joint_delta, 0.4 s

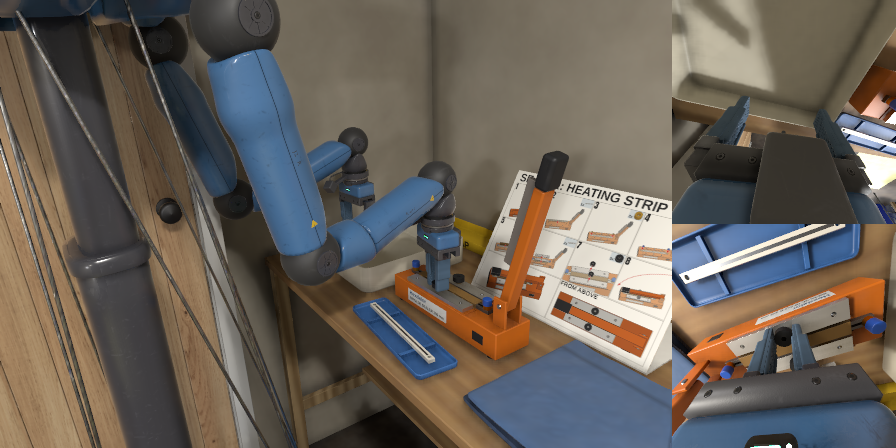R joints -7 6 101 0 -107 22, 469 -170 873, 0 0 -100, 26 97 0, 24. L joints -12 10 103 0 -113 12, 479 134 913, 0 0 -100, 0 -100 0, 94. Torso joints 733. Base. Camera -167 -843 1347, 48 81 -34, 84 -53 -8

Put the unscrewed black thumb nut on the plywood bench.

R500500505500494488490 L500500501500500500500 B500500500
